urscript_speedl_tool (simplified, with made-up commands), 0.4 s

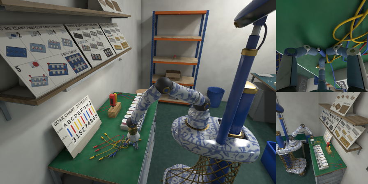R -29 835 820, 5 98 21, -39 -17 90, 24, tips 0 -21 132, 18 10 133, -17 10 133. Base. Camera 837, 0 43 90, 100 0 0

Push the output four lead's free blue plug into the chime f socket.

speedl(in_tool([-0.002, 0.004, -0.019, 0.00, 0.00, 0.00]), a=5)
rq_move(221)
set_thumb([0.000, 0.007, 0.000])
set_index([0.009, 0.003, -0.001])
set_middle([0.012, -0.006, 0.000])
set_base([0.000, -0.001, -0.003])
